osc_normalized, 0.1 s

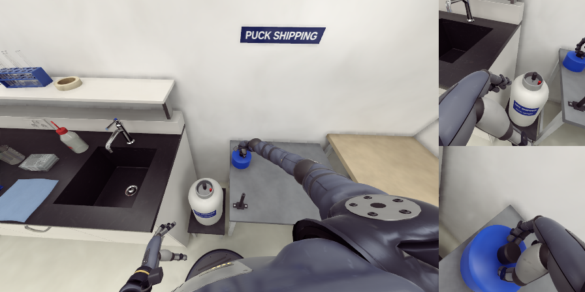R 631 -387 532, 0 0 -100, 99 -15 0, 46, tips 15 16 125, 24 77 125, 6 77 125, -10 40 66, -21 39 60. L 262 81 672, 11 -63 -77, -98 -18 0, 96, tips 15 12 123, 21 -106 124, 4 -106 125, -13 -107 122, -28 -104 102. Base. Head -21 49. Camera 123 -28 1297, 61 -24 -75, -36 -93 0

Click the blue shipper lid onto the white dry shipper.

[0.000, 0.000, 0.000, 0.000, 0.000, 0.000, 0.04, 0.000, 0.000, 0.000, 0.000, 0.000, 0.000, 0.000, 0.000, 0.000, 0.000, 0.000, 0.000, 0.000, 0.000, 0.000, 0.000, 0.000, 0.000, 0.000, 0.000, 0.000, -1.00, 0.000, 0.000, 0.000, 0.000, 0.000, 0.000, 0.000, 0.000, 0.000, 0.000, 0.000, 0.000, 0.000, 0.000, 0.000, 0.000, 0.000, 0.000, 0.000, 0.000]
